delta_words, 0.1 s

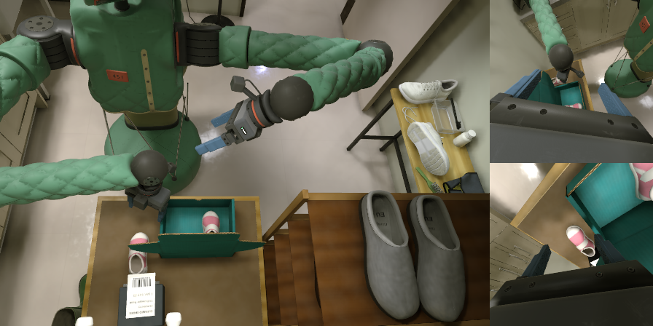R -148 973 288, -12 97 -23, 91 2 -42, 84. L 17 673 384, -75 65 -9, 27 43 86, 110. Base. Camera 1133, 13 90 42, 99 -14 0

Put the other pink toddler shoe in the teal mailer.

R left 19 down 2 away 2 tipnear 4 ccw 14 L right 0
